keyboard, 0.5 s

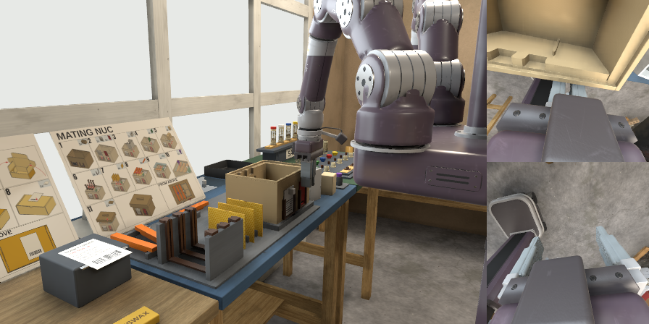R 580 235 1289, 0 100 0, 60 0 80, 94. L 182 285 1031, -1 100 0, 53 0 85, 13. Base. Camera 379, 0 21 98, 100 1 0

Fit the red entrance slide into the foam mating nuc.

L> z13
